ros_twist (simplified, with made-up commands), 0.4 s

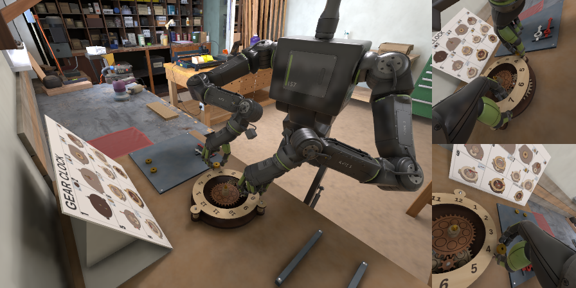R 457 -118 911, 0 0 -100, 74 -67 0, 25, tips 15 27 124, 24 67 125, 6 68 125, -10 43 56, -22 41 51. L 466 47 895, 2 -1 -100, -63 78 -2, 26, tips 15 -27 124, 24 -67 125, 6 -68 125, -10 -43 56, -22 -42 51. Base. Camera 886 252 1362, -63 -55 -54, -67 74 2

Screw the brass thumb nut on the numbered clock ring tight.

right_twist: {linear: {x: -0.002, y: -0.002, z: -0.001}, angular: {x: 0.00, y: 0.00, z: 1.32}}
right_gripper: {position: 0.031}
right_thumb: {thumb_x: 0.000, thumb_y: -0.002, thumb_z: 0.000}
right_index: {index_x: 0.000, index_y: 0.000, index_z: 0.000}
right_middle: {middle_x: 0.003, middle_y: 0.000, middle_z: 0.000}
right_ring: {ring_x: 0.000, ring_y: -0.005, ring_z: 0.017}
right_little: {little_x: 0.000, little_y: -0.003, little_z: 0.011}
left_twist: {linear: {x: 0.000, y: 0.000, z: 0.000}, angular: {x: 0.00, y: 0.00, z: 0.00}}
left_gripper: {position: 0.011}
left_thumb: {thumb_x: 0.000, thumb_y: 0.000, thumb_z: 0.000}
left_index: {index_x: 0.000, index_y: 0.000, index_z: 0.000}
left_middle: {middle_x: 0.000, middle_y: 0.000, middle_z: 0.000}
left_ring: {ring_x: 0.000, ring_y: 0.000, ring_z: 0.000}
left_little: {little_x: 0.000, little_y: 0.000, little_z: 0.000}
cmd_vel: {linear: {x: 0.000, y: 0.000}, angular: {z: 0.000}}
